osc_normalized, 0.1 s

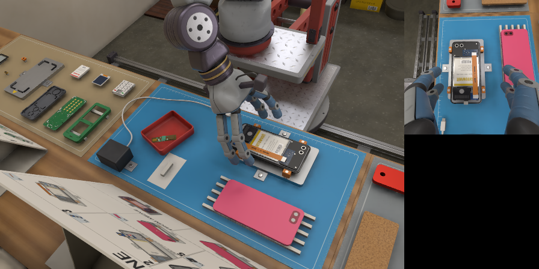R 720 234 869, -1 48 -88, 100 1 -1, 115, tips 18 -64 147, 18 67 147, -18 67 147, -18 -66 146. Camera 1123 427 1404, -50 -42 -76, -52 84 -12

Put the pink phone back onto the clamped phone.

[0.107, 0.056, -0.006, -0.089, 0.003, 0.000, -0.58, 0.000, 0.006, 0.000, 0.000, -0.020, 0.000, 0.000, -0.019, 0.000, 0.000, 0.020, 0.000]
